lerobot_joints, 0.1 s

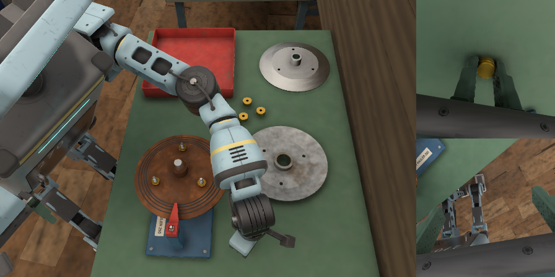R joints 20 136 45 115 -38 91 -131, 354 -247 355, 0 0 -100, 0 -100 0, 110. L joints 121 0 -108 46 -77 77 36, 641 30 15, 1 0 -100, -16 -99 0, 20. Torso joints 356. Base. Camera 712 -211 882, -31 45 -84, 87 49 -6
{"right_j1.pos": 20.3, "right_j2.pos": 136.1, "right_j3.pos": 45.0, "right_j4.pos": 115.2, "right_j5.pos": -37.6, "right_j6.pos": 91.0, "right_j7.pos": -130.8, "right_grip.pos": 100, "left_j1.pos": 121.5, "left_j2.pos": -0.4, "left_j3.pos": -108.4, "left_j4.pos": 46.0, "left_j5.pos": -76.7, "left_j6.pos": 77.3, "left_j7.pos": 35.6, "left_grip.pos": 18, "t1.pos": 356.1, "forward.pos": 0.0, "left.pos": 0.0, "turn_left.pos": 0.0}

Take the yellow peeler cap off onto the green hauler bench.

{"right_j1.pos": 20.3, "right_j2.pos": 136.1, "right_j3.pos": 45.0, "right_j4.pos": 115.2, "right_j5.pos": -37.6, "right_j6.pos": 91.1, "right_j7.pos": -130.9, "right_grip.pos": 100, "left_j1.pos": 121.4, "left_j2.pos": -0.3, "left_j3.pos": -108.6, "left_j4.pos": 46.5, "left_j5.pos": -76.9, "left_j6.pos": 77.0, "left_j7.pos": 36.0, "left_grip.pos": 32, "t1.pos": 356.0, "forward.pos": 0.0, "left.pos": 0.0, "turn_left.pos": 0.0}
